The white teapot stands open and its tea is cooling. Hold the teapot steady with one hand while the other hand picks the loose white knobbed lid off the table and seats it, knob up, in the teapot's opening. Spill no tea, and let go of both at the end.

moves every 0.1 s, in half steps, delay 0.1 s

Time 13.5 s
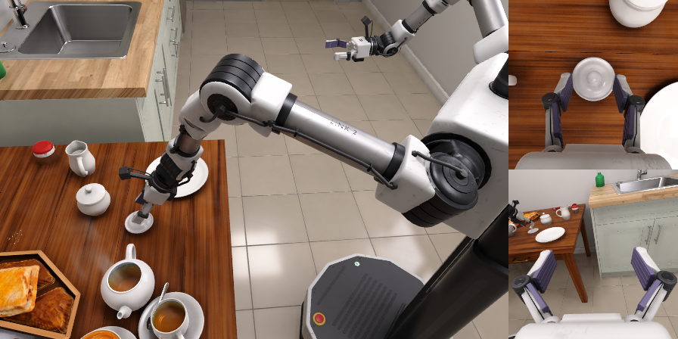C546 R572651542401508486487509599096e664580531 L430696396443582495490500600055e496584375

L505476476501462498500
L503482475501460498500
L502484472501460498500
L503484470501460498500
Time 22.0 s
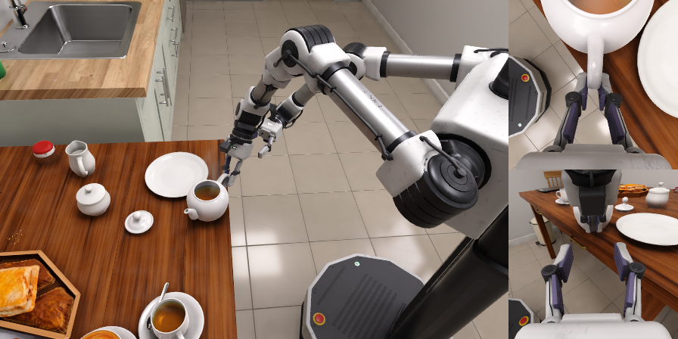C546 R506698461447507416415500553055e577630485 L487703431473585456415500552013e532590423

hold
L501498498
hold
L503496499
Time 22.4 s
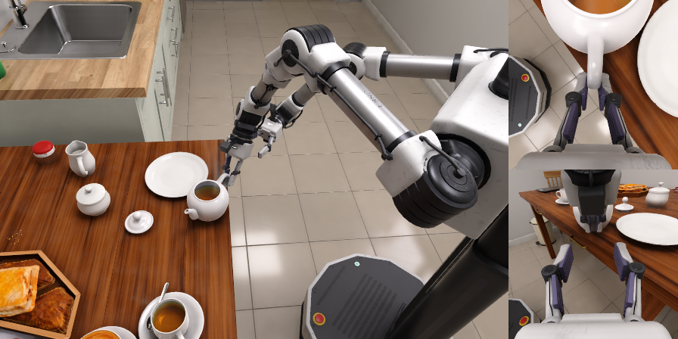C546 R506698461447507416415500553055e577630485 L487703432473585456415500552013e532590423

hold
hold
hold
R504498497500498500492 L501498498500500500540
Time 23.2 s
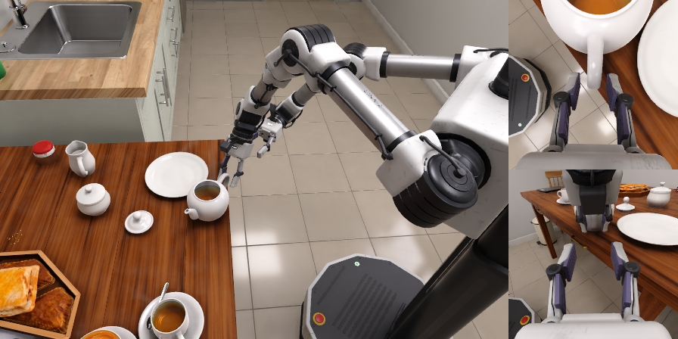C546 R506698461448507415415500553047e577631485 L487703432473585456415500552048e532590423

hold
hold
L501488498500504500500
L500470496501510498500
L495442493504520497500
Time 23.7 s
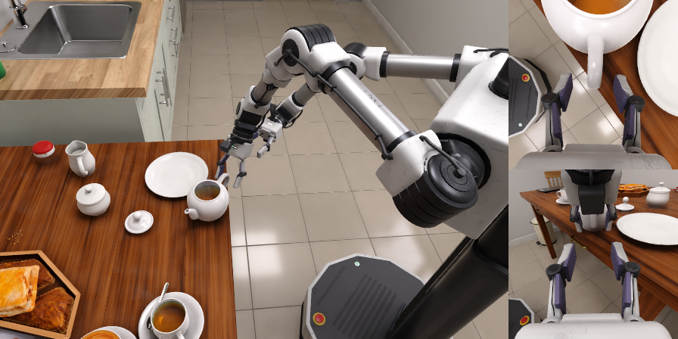C546 R506698461447507415415500553047e577630485 L488702432472585456415500553055e532589423

L487416489504530497500
R496498489 L467414477504534497500
R489500477 L440430459502538496500
R476502457 L415454445503538495500
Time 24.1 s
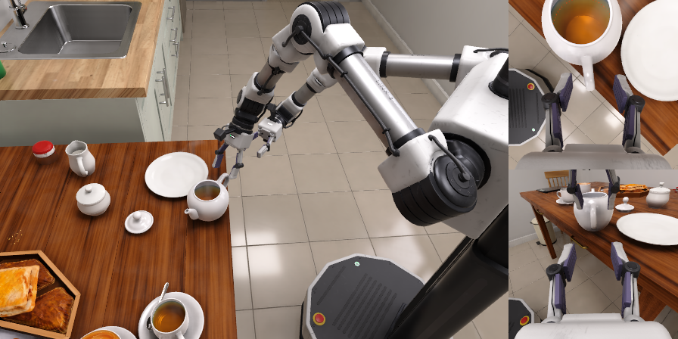C546 R506698461447507415415500553047e577631485 L484688430466587464426500568055e535575420

R466504441 L402466436503536495500
R460504431 L400474436502536496500
R459504429 L400474436504536497500
R463502435 L402476436503536499500
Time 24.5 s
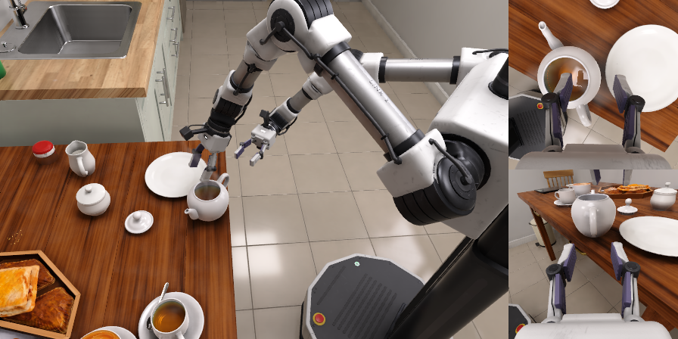C546 R499699451448507415415500553047e575633478 L466681418462589475446501584055e522567404

R469500445500500500500 L403480435503536499500
R475502452 L407496439502538501500
R475502455 L414514444501536503500
R479502461 L425538452497530512500
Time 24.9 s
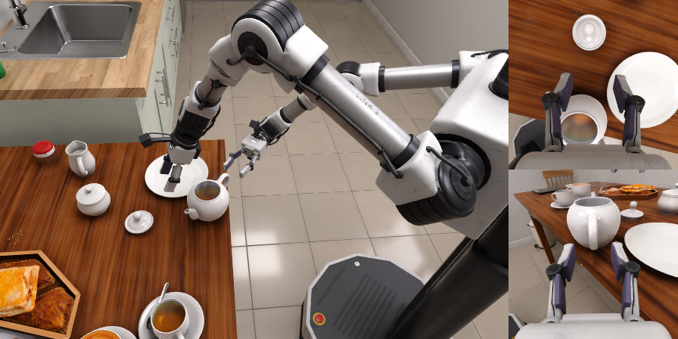C546 R492699439448507415415500552047e573638470 L447677406459591487469500595055e507565383

R483500467 L435556459496522522500
R491498478 L456562472496516527500
L473554482496510522500
R504496497 L487534491497506514500
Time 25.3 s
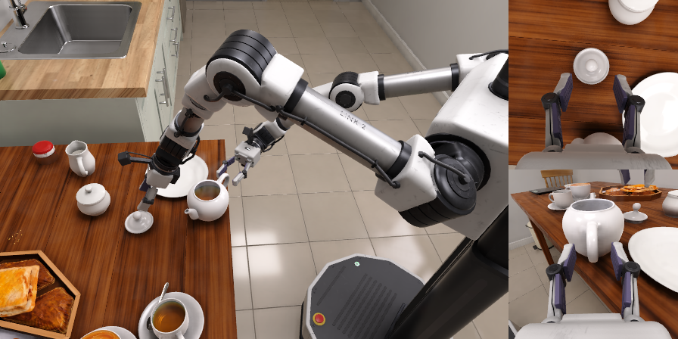C546 R487700432448507415415500552047e573643466 L433687398449585493486500599055e499576375

L497516496
hold
L503498499
hold
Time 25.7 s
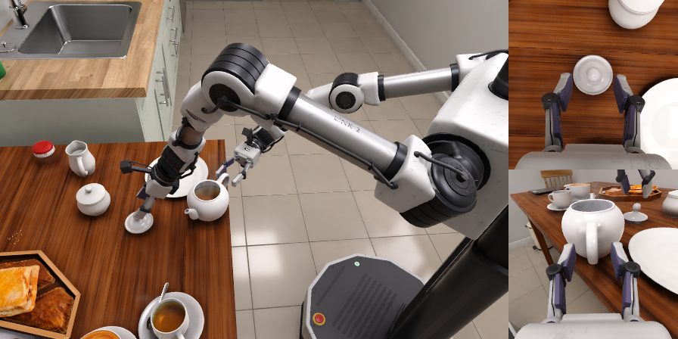C546 R487700432448507415415500552047e573643465 L431692397443582494489500599055e497580376

hold
hold
hold
R507496499
R509494500 L504496500
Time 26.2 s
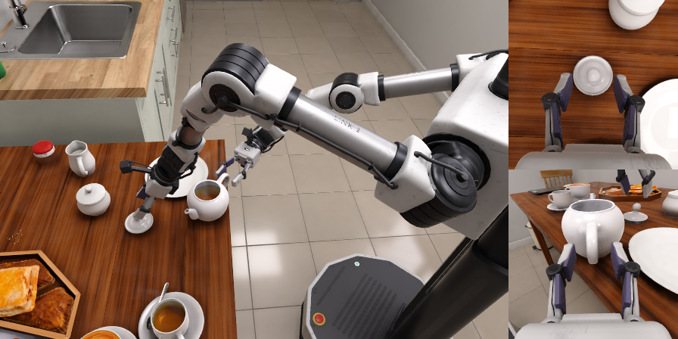C546 R487700432448507415415500552047e573643465 L431692397443582494489500599055e497580376

hold
hold
hold
R505496498500500500460 L498512499500498500491
R505498498500500500460 L494526499
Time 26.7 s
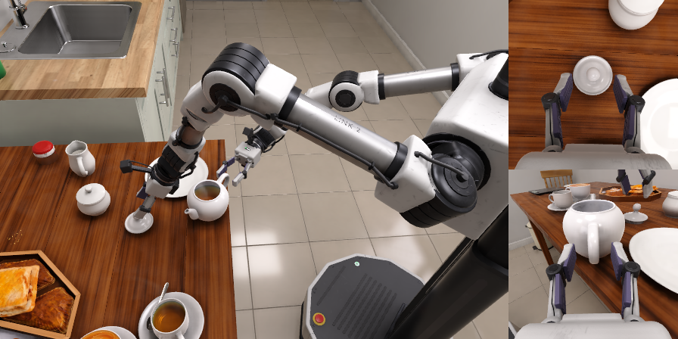C546 R488700432448507415415500553047e573642466 L431692397443582494489500599055e497580376

R504498500502500501460 L487540498
R504496500502500501475 L486544497499500502500
R504496500 L487540498
L491532500501500503500
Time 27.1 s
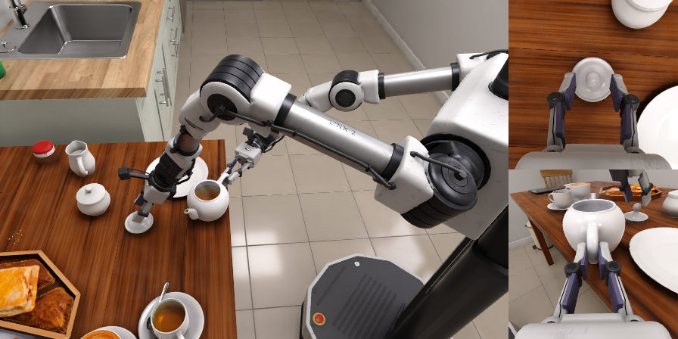C546 R488700431448508415415500553013e573641466 L428699396443582493488500599046e496588378

hold
L501504498
hold
hold
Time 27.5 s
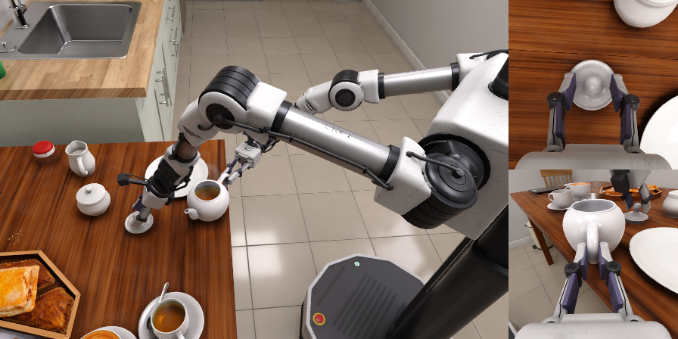C546 R488700431448508415415500553013e573641466 L426704397443582493488500599046e495592379

hold
L504496500500500500460
L504496500500500500460
L504498500500500500460
L505498498500500500467
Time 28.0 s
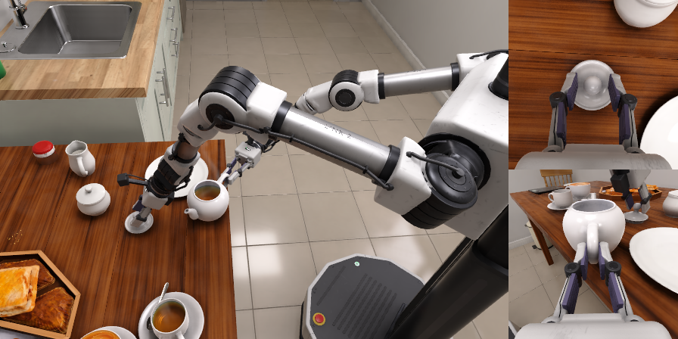C546 R488700432448508415415500553013e573641466 L426704397443582493487500599033e495592379

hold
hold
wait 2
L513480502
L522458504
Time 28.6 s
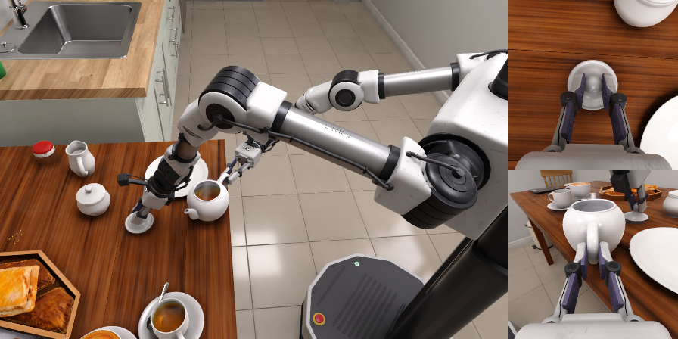C546 R488700432448508415415500552013e573641466 L427704397443582493488500599023e495592379

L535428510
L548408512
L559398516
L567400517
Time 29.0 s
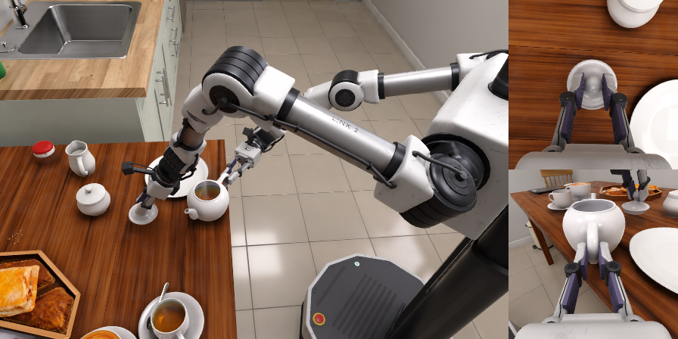C546 R488700432448508415415500552013e573641466 L432692398442582493488499599024e498580378

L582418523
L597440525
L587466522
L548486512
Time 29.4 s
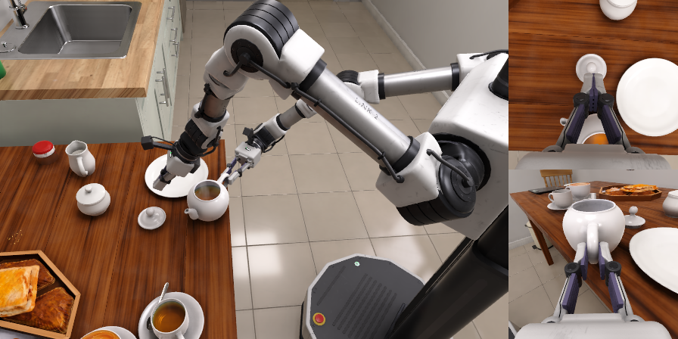C546 R488700432448508415415500553013e573641466 L447676403442581494488499599000e508562380

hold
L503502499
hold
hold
